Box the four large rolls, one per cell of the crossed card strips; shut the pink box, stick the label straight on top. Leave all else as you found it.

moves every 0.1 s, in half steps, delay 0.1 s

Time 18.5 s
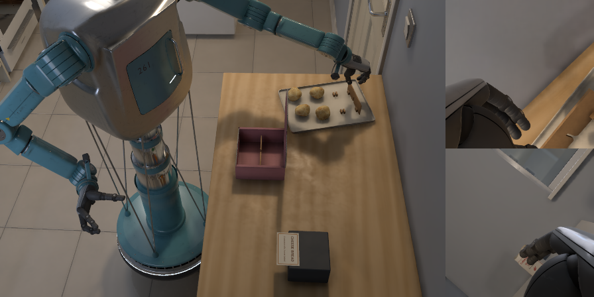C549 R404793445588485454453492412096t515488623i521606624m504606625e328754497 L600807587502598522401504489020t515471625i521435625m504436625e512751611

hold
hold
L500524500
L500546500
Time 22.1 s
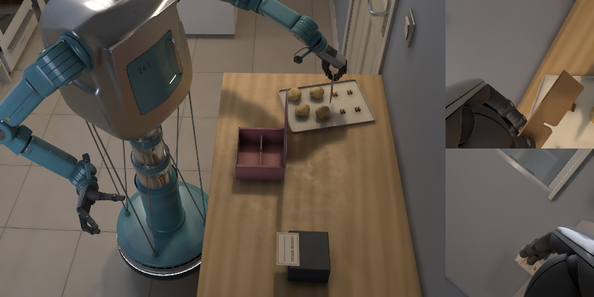C549 R404793445588485454453492412096t515488623i521606624m504606625e328754497 L576797582508598517407502537000t516460624i521446625m504448625e503747637

L398490467497538503500
L396492464497538503500
L396494464499538501500
L395496463497540500500
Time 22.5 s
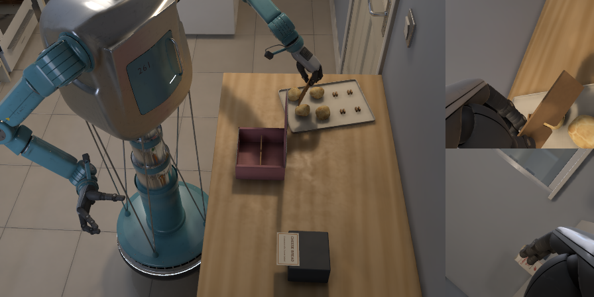C549 R404793445588485454453492412096t515488623i521606624m504606625e328754497 L552795574513598513423502564000t516460624i521446625m504448625e497740650

L396496461497540500500
L400498457499538501500
L408500451499538501500
L414502443497538500500
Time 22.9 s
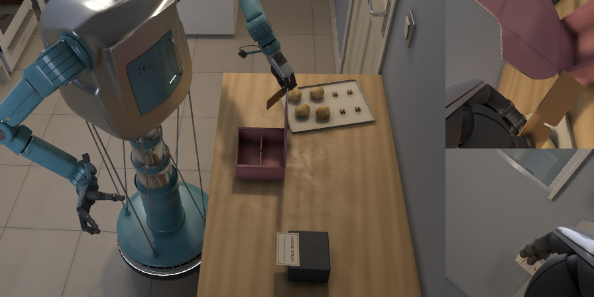C549 R404793445588485454453492412096t515488623i521606624m504606625e328754497 L531795565516598507444503583000t516460624i521446625m504448625e495739652

L425500433497538500500
L435502424499538499500t500490497m500505497
L453504414499538499500
L472508402500538497500
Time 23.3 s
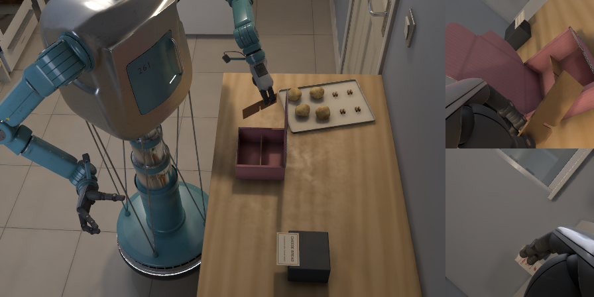C549 R404793445588485454453492412096t515488623i521606624m504606625e328754497 L517795549519598502469504595000t515460624i521446625m504448625e495749644

L489510392500536497500
L502510388500534497500
L509508396500534497500
L509508411500534497500
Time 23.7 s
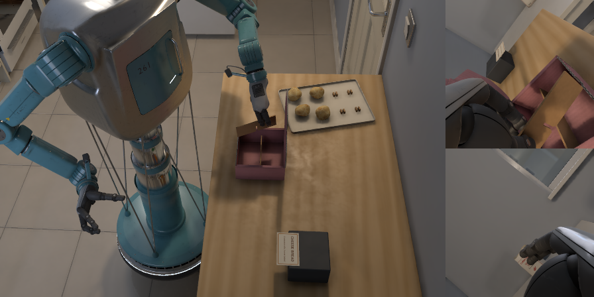C549 R404793445588485454453492412096t515488623i521606624m504606625e328754497 L517797526521598497494504600000t515460624i521446625m503448625e502758623

L507508435499530499500
L503510465497522500500
L502508487499512499500
L501504499500504500500
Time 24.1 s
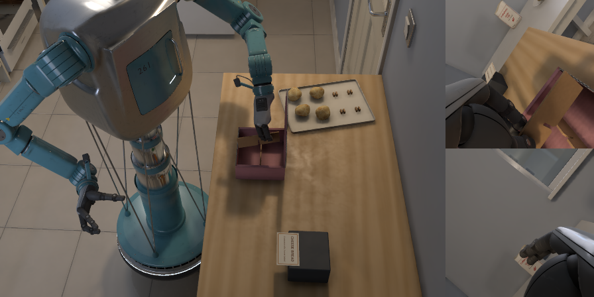C549 R404793445588485454453492412096t515488623i521606624m504606625e328754497 L518799517521598493511504599000t515460624i521446625m503448625e505758615

hold
hold
L495500521
L486502539
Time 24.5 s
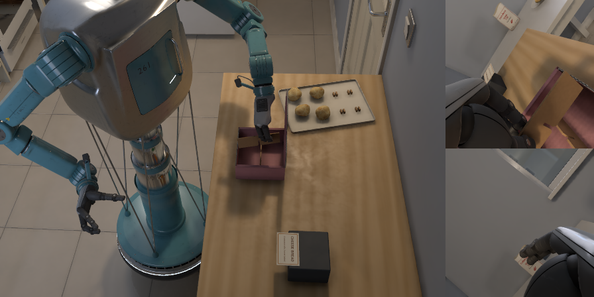C549 R404793445588485454453492412096t515488623i521606624m504606625e328754497 L518799517521598493512504599000t515460624i521446625m503448625e505758615

L486508539
L490514528
L496520514
L498520504
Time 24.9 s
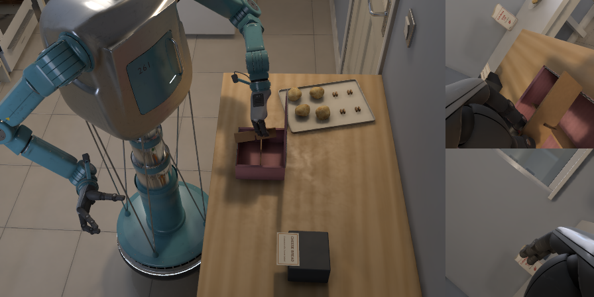C549 R404793445588485454453492412096t515488623i521606624m504606625e328754497 L516801524521598493511504599000t515460624i521446625m503448625e503757622

L499504501t499490497m501505498
L500486500
L501484499
hold
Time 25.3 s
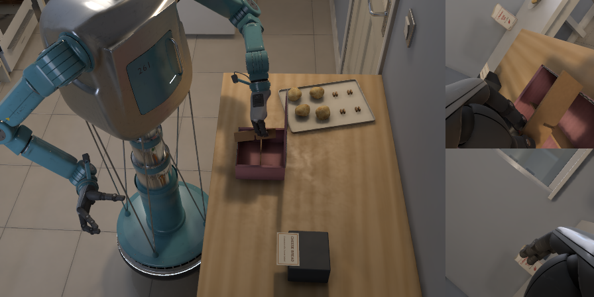C549 R404793445588485454453492412096t515488623i521606624m504606625e328754497 L515801525521598493511504599000t515460625i521446625m504448625e503757623

L500500500
hold
hold
L500510500
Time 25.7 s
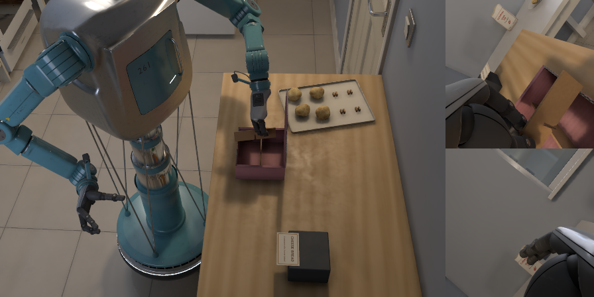C549 R404793445588485454453492412096t515488623i521606624m504606625e328754497 L515801525521598493511504599000t515460625i521446625m504448625e503757623

L500516500
L499504499
L499488499
L500486500
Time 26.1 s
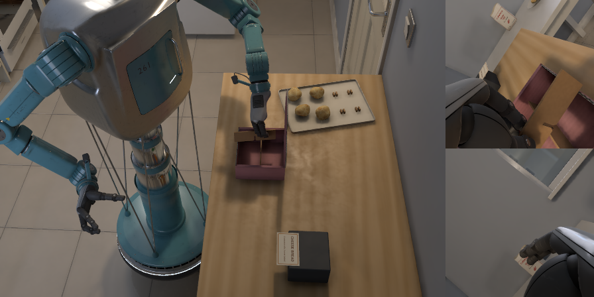C549 R404793445588485454453492412096t515488623i521606624m504606625e328754497 L515801524521598493511504599000t515460625i521446625m504448625e503757623

Li500506498m501506496
L500498500
hold
hold
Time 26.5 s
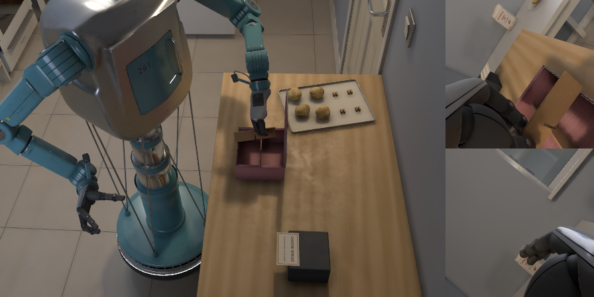C549 R404793445588485454453492412096t515488623i521606624m504606625e328754497 L515801525521598493511504599000t515460625i521446625m505449625e503757623

L510492481503506503500
L518488463507514505500
L521500457507518502500
L519522464504518499500
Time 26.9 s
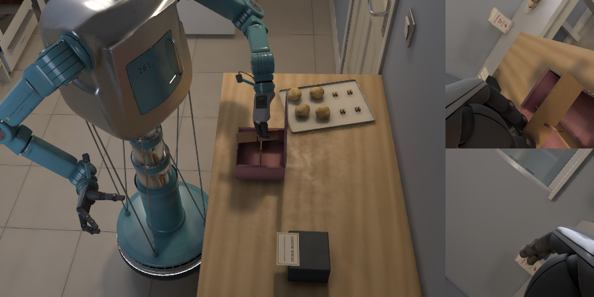C549 R404793445588485454453492412096t515488623i521606624m504606625e328754497 L518800519518598495519501598000t515460625i521446625m505449625e507756615

L514538480501512499500
L506546495
L500542500
L500532500
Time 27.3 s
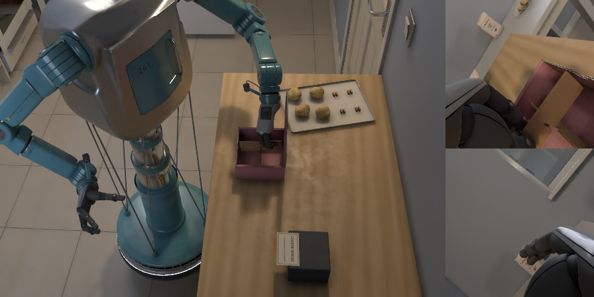C549 R404793445588485454453492412096t515488623i521606624m504606625e328754497 L520808516519598495525500597000t515460625i521446625m505449625e506758611

L500526500
L499526501
L499526501
L500526500
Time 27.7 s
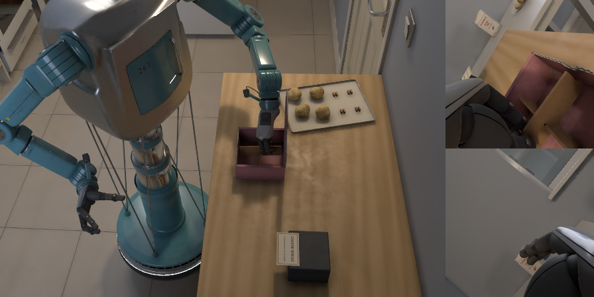C549 R404793445588485454453492412096t515488623i521606624m504606625e328754497 L520813516519598495525500597000t515460625i521446625m505449625e505759611

L501526499
L500524500
L500514500
hold
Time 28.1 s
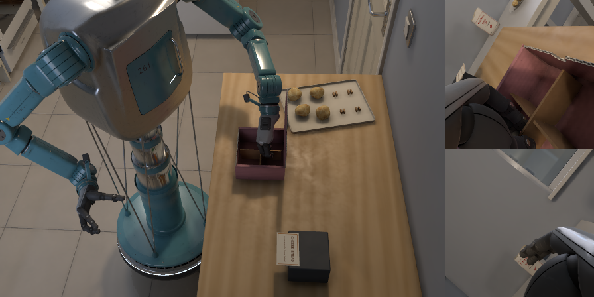C549 R404793445588485454453492412096t515488623i521606624m504606625e328754497 L520818516519598495524500597000t515460625i521446625m505448625e504760610

hold
Lt500492497i500504498m500504498
Lt500497499i500501499m500501499
Lt500501500i500499500m500499500
Lt500501500i500499500m500499500
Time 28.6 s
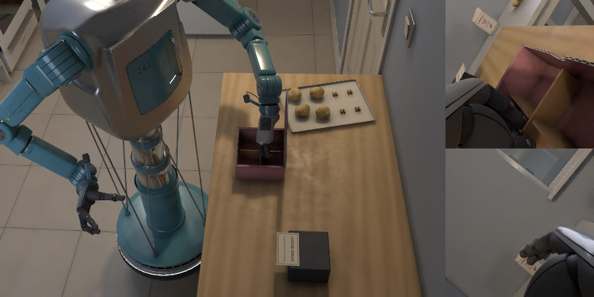C549 R404793445588485454453492412096t515488623i521606624m504606625e328754497 L520818516519598495524500597000t516461625i522445625m505448625e504760610

Lt500502500i500498500m500498500
Lt500502500i500497500m500498500
Lt500506500i500494500m500494500
Lt500506499i500494500m500492500
L500500500
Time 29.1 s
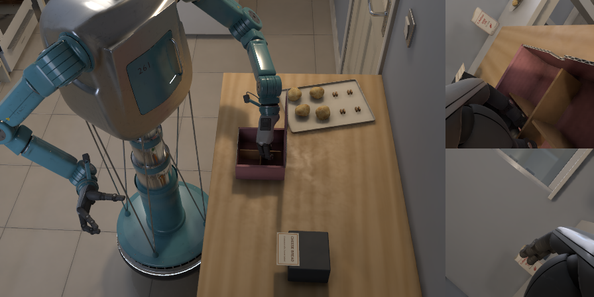C549 R404793445588485454453492412096t515488623i521606624m504606625e328754497 L520818516519598495524500597008t516465625i522441625m505443625e504760610

Lt500502500
L500496500m499499500
L500476500
L500452503500498500500
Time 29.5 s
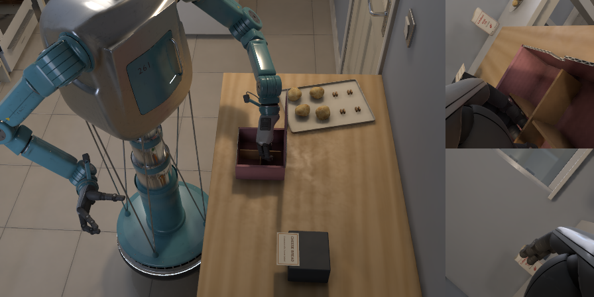C549 R404793445588485454453492412096t515488623i521606624m504606625e328754497 L520816516519598495524500597016t515469625i522438625m504438625e504760610

L499440514500488503500
L498440528500478506500
L495448558498472507500
L492456582498468507500
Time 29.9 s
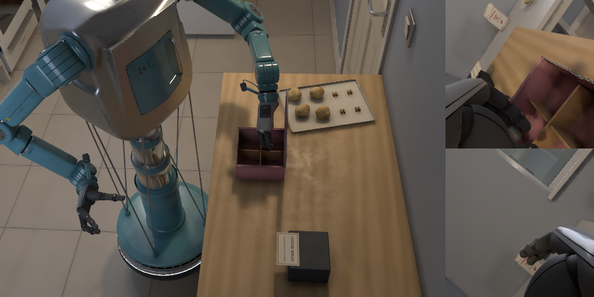C549 R404793445588485454453492412096t515488623i521606624m504606625e328754497 L519806520517599496514501599016t515469625i522438625m504438625e505758615

L493464597498470507500
L496472600498472507500
L500478602498472507500
L508482602498472507500
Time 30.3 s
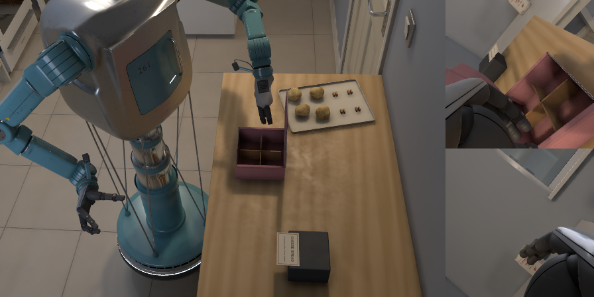C549 R404793445588485454453492412096t515488623i521606624m504606625e328754497 L518798543512599498489503599016t515469625i522438625m504438625e501748640

L523490598498470507500
L540498590497466508500
L561512572500464508500
L579524553501466507500
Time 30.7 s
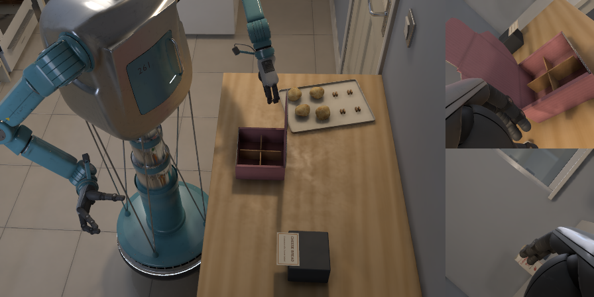C549 R404793445588485454453492412096t515488623i521606624m504606625e328754497 L524797561508600498469504595016t516469625i522438625m504438625e498734652

L590532532501466507500
L597536518500468506500
L593538508501470504500
L585536505501472504500
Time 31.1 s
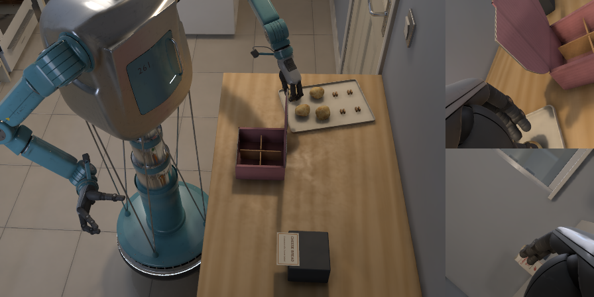C549 R404793445588485454453492412096t515488623i521606624m504606625e328754497 L543804567503600500447502585016t515469625i522438625m504438625e499735651

L558528502501476504500
L533520500501484501500
L513512499
hold
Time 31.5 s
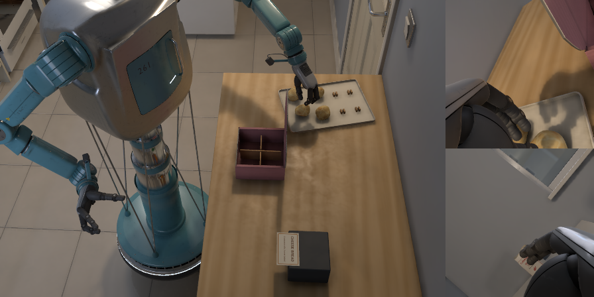C549 R404793445588485454453492412096t515488623i521606624m504606625e328754497 L554809568500600500435500576016t515469625i522438625m504438625e500743645

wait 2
Lt499501500i499498501
Lt499510502i498487503m500506496
Lt499526502i497472503m501518477
Lt500537499i495465499m502519459
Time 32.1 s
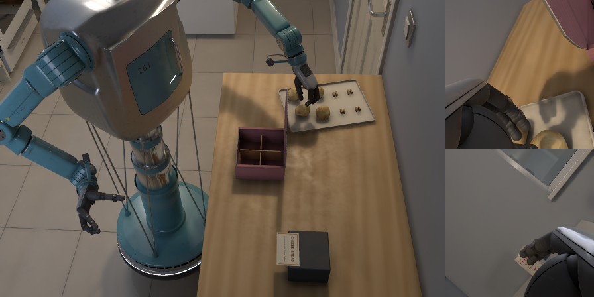C549 R404793445588485454453492412096t515488623i521606624m504606625e328754497 L554809567500600501435500576023t515473626i520430627m504442622e500743645

Lt501534497i496470496m502510457
Lm501501474
Lm501499489
Li499498499m500500496
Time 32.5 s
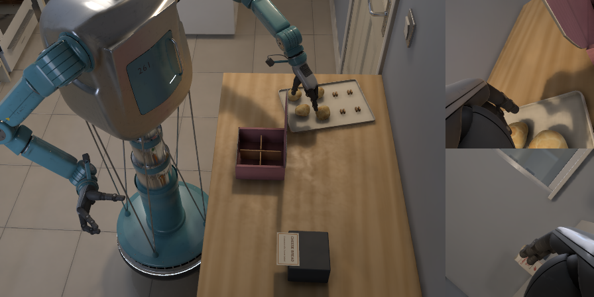C549 R404793445588485454453492412096t515488623i521606624m504606625e328754497 L554809567500600501435500576067t515509624i516397625m506457578e500743645

hold
hold
hold
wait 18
L500516500t500490501i500511502
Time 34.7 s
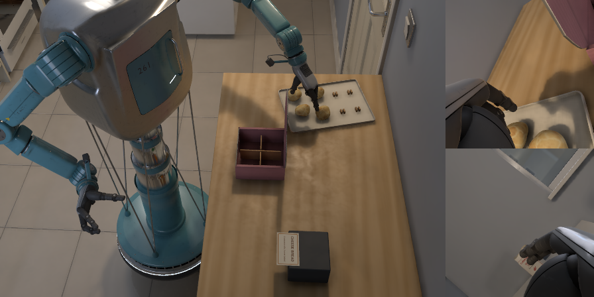C549 R404793445588485454453492412096t515488623i521606624m504606625e328754497 L554809567500600501435500576071t515512623i515395624m506457574e500743645

L497534500t500485501i500517502
L497546500t500485501i500516501
L499546499t500498500i500502500
L499540499t500494500i500505500m500500499
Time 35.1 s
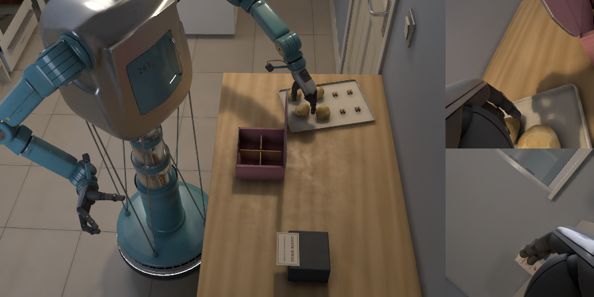C549 R404793445588485454453492412096t515488623i521606624m504606625e328754497 L553818567500600501435500576048t516497624i515411625m506457574e498748642

L499530499t500498500i500501500m500499500
L500516500t499492500i500507500m500500499
L500506500t500499500i500501500m500500501
Lt500497500i500503500
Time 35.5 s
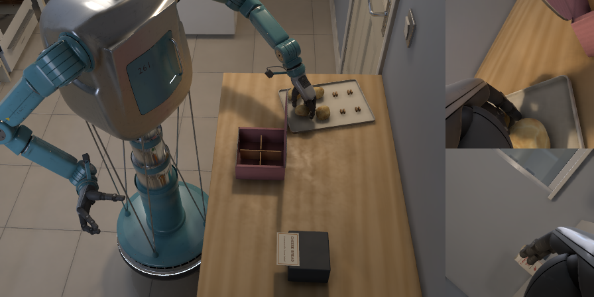C549 R404793445588485454453492412096t515488623i521606624m504606625e328754497 L553822567500600501435500576043t515494624i515414626m506456574e498750641

Lt500501500i500498500
hold
Lt500496500i500504500
Li500504500
Li500504500
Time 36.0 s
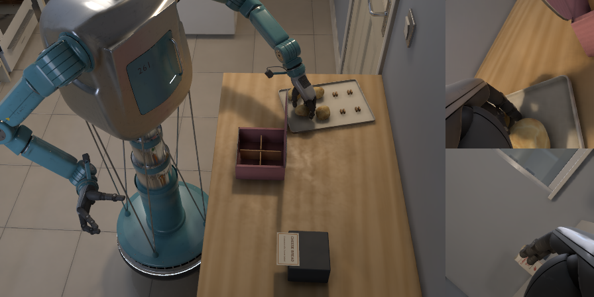C549 R404793445588485454453492412096t515488623i521606624m504606625e328754497 L553822567500600501435500576041t515492625i515416626m506457574e498750641

Lt500496500i500505500
hold
Lt500497500i500505500
Lt500497500i500505500
Lt500496500i500505500
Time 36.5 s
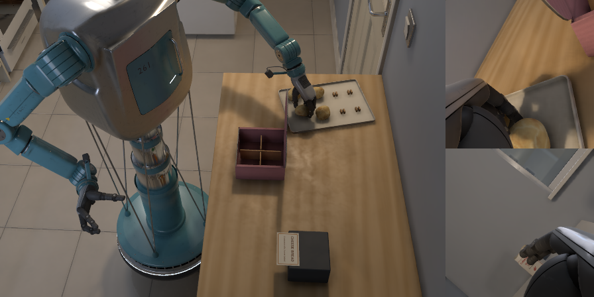C549 R404793445588485454453492412096t515488623i521606624m504606625e328754497 L553822567500600501435500576032t515487625i515423626m506457574e498750641

Lt500496500i500501500
Lt500497500i500504500m500500499
Lt500494499i500507499m500500497
hold
Lt501493499i501509498m500500497
Li501508499m500500497
L499488501t500493499m500500497
L496464501497498500500t500492499m500500497
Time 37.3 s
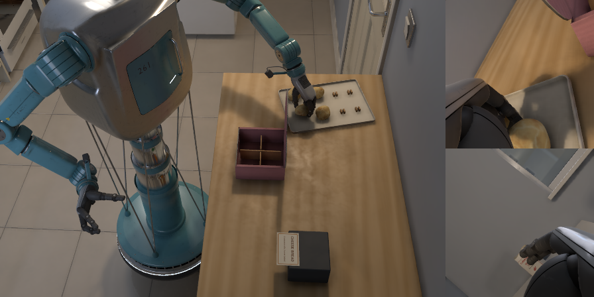C549 R404793445588485454453492412096t515488623i521606624m504606625e328754497 L553822567500600501435500576029t515485624i515426625m506456570e498750641

L477448502496496498500
L445446504494496500500m500500497
L418452504493494501500
L405458502491494502500
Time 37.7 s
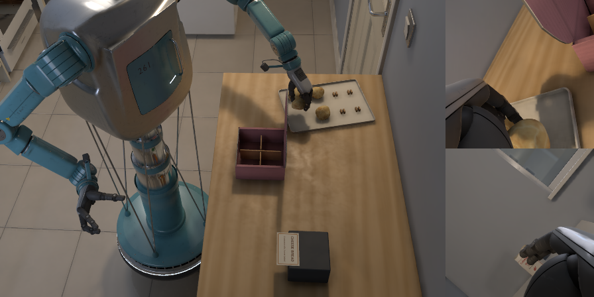C549 R404793445588485454453492412096t515488623i521606624m504606625e328754497 L548813568501600498433502575028t515484624i515426625m506456567e496745647

L404464486494494502500m500499498
L411466467494494502500
L423468443494496500500
L435472427496498498500
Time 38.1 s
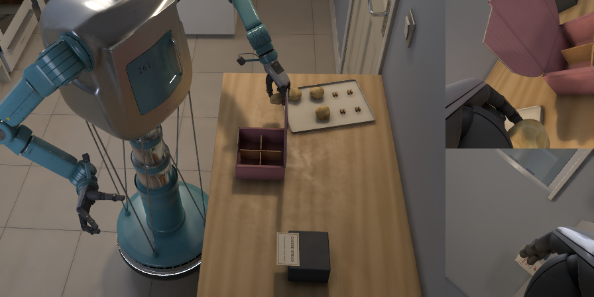C549 R404793445588485454453492412096t515488623i521606624m504606625e328754497 L528805564500600493430505571027t515484624i515427625m506456565e489744653

L450478413496498498500
L463484404
L479490398497500497500
L490496396498502494500
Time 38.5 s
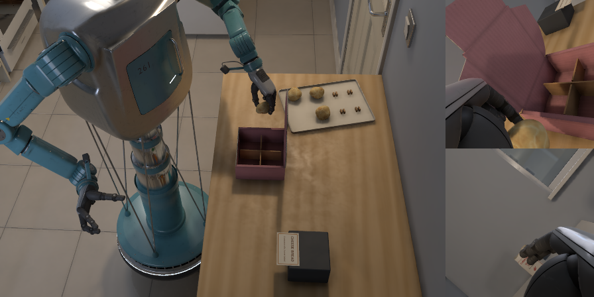C549 R404793445588485454453492412096t515488623i521606624m504606625e328754497 L517800547501600490429508570027t515483624i515427625m506455564e485759641

L502504397498502494500
L513510397498502494500
L519512401498502494500e516520403
L521514406498504494500
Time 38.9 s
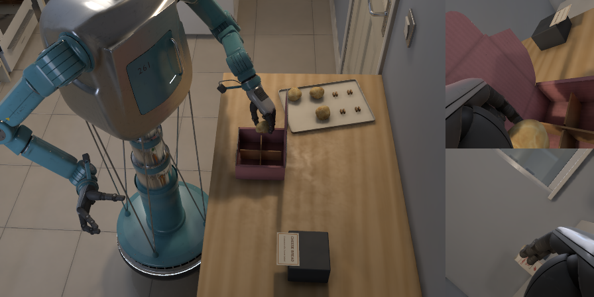C549 R404793445588485454453492412096t515488623i521606624m504606625e328754497 L517800525505599489430512570027t515483624i515427625m506455564e486770619

L519514422
L513514443497502497500
L509510468497500497500
hold
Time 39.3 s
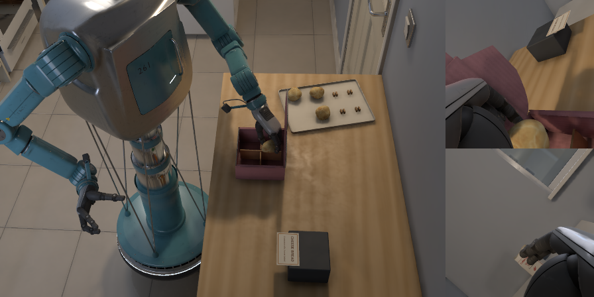C549 R404793445588485454453492412096t515488623i521606624m504606625e328754497 L521803508508599488432514572027t515483624i515427625m506455564e488772603

L501502499t500493500i501507499
hold
hold
L506518500
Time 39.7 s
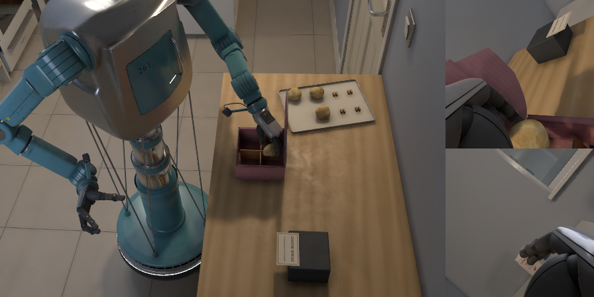C549 R404793445588485454453492412096t515488623i521606624m504606625e328754497 L522804507509599487432515571026t515483624i516428625m506455564e488772602

L511538501
L507552502
L503554500
L499548499
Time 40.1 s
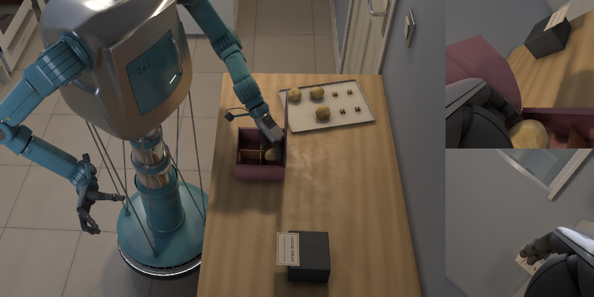C549 R404793445588485454453492412096t515488623i521606624m504606625e328754497 L523810507509599487432515571026t515483625i516428625m506455564e487773602

L499536499
L500528500
L501524501
hold
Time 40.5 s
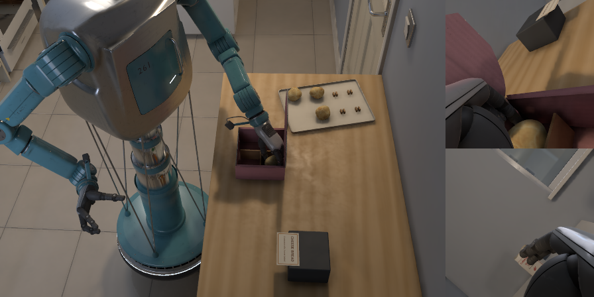C549 R404793445588485454453492412096t515488623i521606624m504606625e328754497 L523820507509599487432515571026t515482625i516428625m506455564e484774602

L500504500
hold
hold
Lt500497500i500503500
Lt500501500i500500501
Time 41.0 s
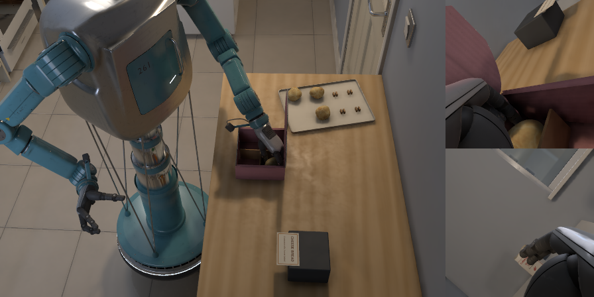C549 R404793445588485454453492412096t515488623i521606624m504606625e328754497 L523821507509599487432516571026t515482625i516428625m506455564e484774601

Li500499500
Lt500502500i500499500
Lt500502500i500498499
Lt500503500i500497500
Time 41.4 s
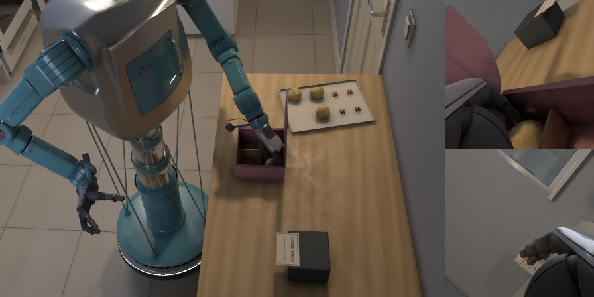C549 R404793445588485454453492412096t515488623i521606624m504606625e328754497 L523821507509599487432516571028t515484625i515426626m506455564e484774601

Lt500503500i500496500
Li500498500
Lt500500499i500498500m500501503
Lt500499500i500498500m500501505
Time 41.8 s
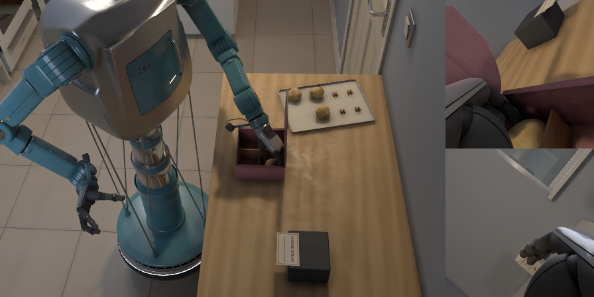C549 R404793445588485454453492412096t515488623i521606624m504606625e328754497 L523821507509599487432516571033t515487625i515422626m506455564e484774601

L500486500m500501505
L500458500m500500504
L498434510
L493420528503500500500m500500502
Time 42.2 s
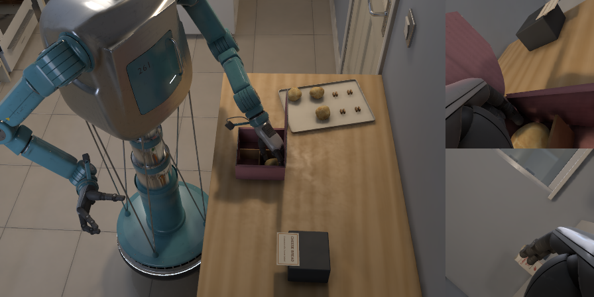C549 R404793445588485454453492412096t515488623i521606624m504606625e328754497 L523817507509599487432516571033t515487625i515421626m506457569e485774602

L484418549504500502500e523484541
L482420567504500502500m500500502
L478422578503500503500m500500502
L477424582m500500502
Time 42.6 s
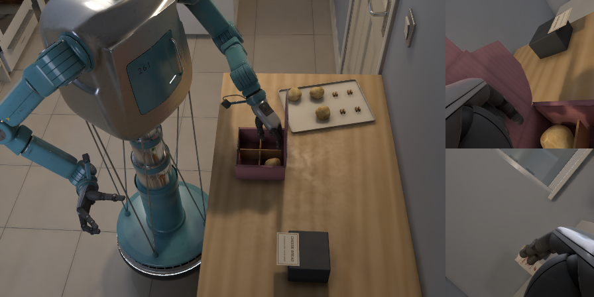C549 R404793445588485454453492412096t515488623i521606624m504606625e328754497 L520798518508599489432514572033t515486625i515421626m506457572e489770614

L481424584m500500502
L489426584
L506428585501498501500
L531434583
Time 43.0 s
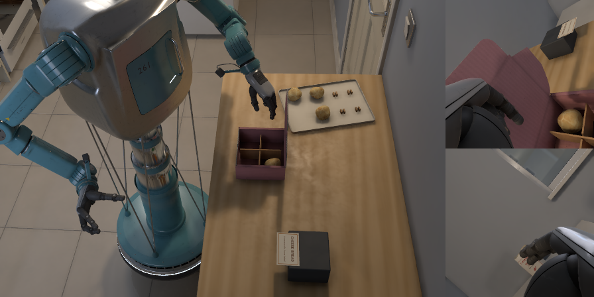C549 R404793445588485454453492412096t515488623i521606624m504606625e328754497 L517782536508599489431513571033t515486625i515421626m506457574e492763629

L557448573
L583464557504500502500
L601480541
L610494528504500502500
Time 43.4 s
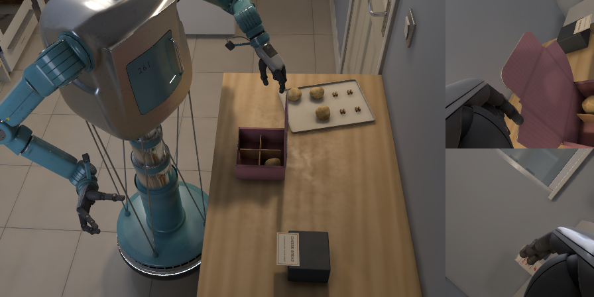C549 R404793445588485454453492412096t515488623i521606624m504606625e328754497 L530772550507599491431512571033t515486625i515421626m506457574e498750640

L611508522
L609520521501502501500
L605536522504502502500
L595554525505502503500
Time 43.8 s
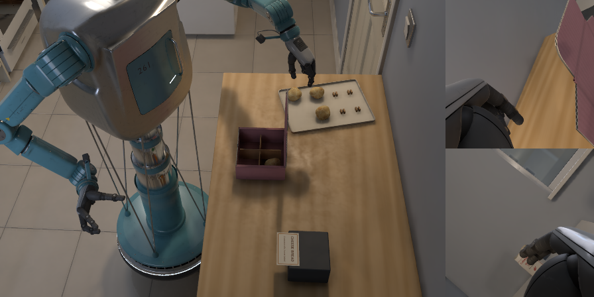C549 R404793445588485454453492412096t515488623i521606624m504606625e328754497 L550774554505600492431509572033t515486625i515421626m506457574e502747639

L576572529504504502500
L555590532504504502500
L538600531507504502500
L525604526508504503500
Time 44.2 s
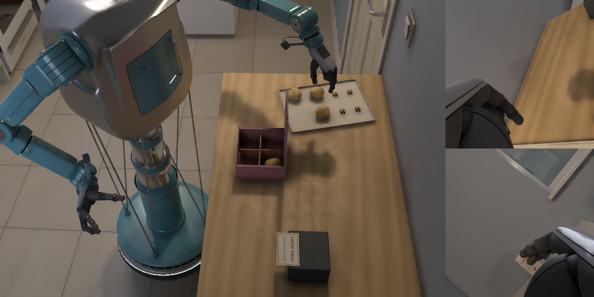C549 R404793445588485454453492412096t515488623i521606624m504606625e328754497 L568791561502600496433505574033t515486625i515421626m506457574e504749634

L517592517
L508572509504502502500
L503544503
L500518500
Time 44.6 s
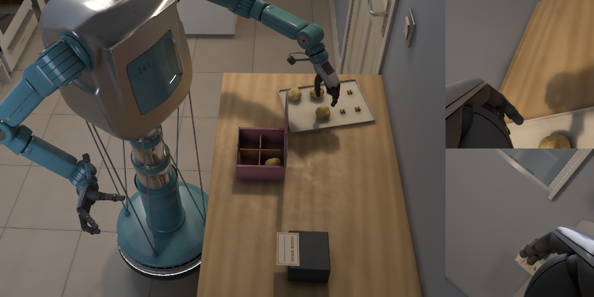C549 R404793445588485454453492412096t515488623i521606624m504606625e328754497 L571807564500600499435501576033t515486625i515421626m506457574e503752631

hold
hold
hold
L499516499t500505500i500494500
